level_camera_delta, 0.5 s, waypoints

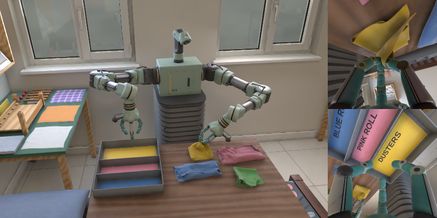R -180 785 1219, 0 100 0, -13 0 99, 50, tips 0 -33 146, 29 16 147, -28 17 147. L 205 907 1315, -67 74 0, 11 9 -99, 1, tips 0 7 148, 6 -6 147, -5 -8 149. Base. Camera 973, -1 47 88, 100 2 0

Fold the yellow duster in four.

R500500500500500500501t500500500i500500500m500500500 L509504507468525507507t500483491i484512489m518515487 B500500500
